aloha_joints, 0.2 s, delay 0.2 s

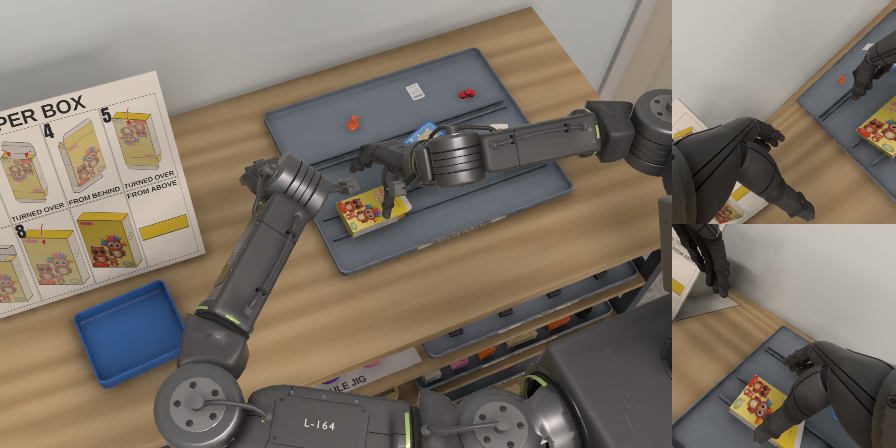R joints 82 10 -88 93 45 -70 89, 539 123 84, 0 28 -96, 100 9 3, 80, tips 12 -7 104, 18 86 105, 3 86 106, -11 86 103, -23 82 89. L joints 86 66 -82 114 62 -70 51, 538 274 131, 0 0 -100, -100 0 0, 81, tips 13 8 104, 18 -86 105, 4 -87 105, -11 -86 102, -24 -86 87. Torso joints 680. Base. Camera -112 508 1182, 47 -24 -85, -40 -92 3
[1.507, 1.150, -1.429, 1.982, 1.087, -1.228, 0.894, 1.00, 0.013, 0.008, 0.104, 0.018, -0.086, 0.105, 0.004, -0.087, 0.105, -0.011, -0.086, 0.102, -0.024, -0.086, 0.087, 1.423, 0.173, -1.529, 1.619, 0.785, -1.230, 1.551, 1.00, 0.012, -0.007, 0.104, 0.018, 0.086, 0.105, 0.003, 0.086, 0.106, -0.011, 0.086, 0.103, -0.023, 0.082, 0.089, 0.680, 0.000, 0.000, 0.000]

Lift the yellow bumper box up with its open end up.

[1.560, 0.864, -1.605, 2.015, 0.933, -1.288, 1.248, 0.97, 0.013, 0.006, 0.104, 0.018, -0.084, 0.105, 0.004, -0.085, 0.105, -0.011, -0.085, 0.102, -0.024, -0.085, 0.088, 1.477, 0.520, -1.472, 1.883, 0.914, -1.222, 1.443, 1.00, 0.012, -0.007, 0.104, 0.018, 0.086, 0.106, 0.003, 0.086, 0.106, -0.011, 0.086, 0.103, -0.024, 0.085, 0.087, 0.678, 0.000, 0.000, 0.000]
